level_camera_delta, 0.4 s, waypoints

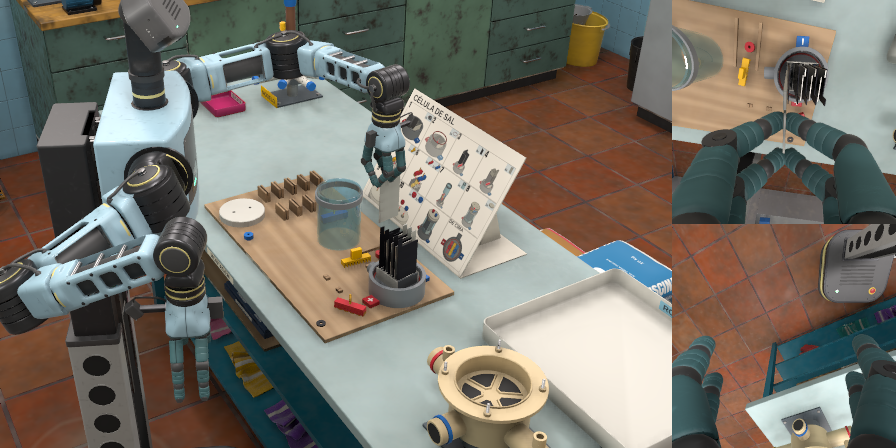R -223 930 1062, 0 100 0, -10 0 100, 112, tips 19 -66 131, 19 66 131, -19 66 131, -19 -66 131. L 103 943 1680, -2 100 0, 64 1 -77, 0, tips 18 6 130, 19 -5 131, -19 -4 130, -19 6 130. Base. Camera 1248, 0 53 85, 100 0 0

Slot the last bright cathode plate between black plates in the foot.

R500500501t500500500i500500500m500500500r500500500 L509500489500506498500t500480488i500530479m500529478r500470479 B500500500
